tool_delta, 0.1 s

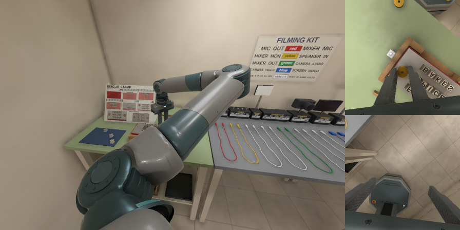R 445 275 56, 0 100 0, 50 0 -87, 128. L -58 439 595, 0 100 0, -81 0 -59, 26. Base. Head 60 31. Camera 532, 0 51 86, 100 0 0

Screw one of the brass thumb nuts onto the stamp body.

R500500500500500500500 L500500507500500500474
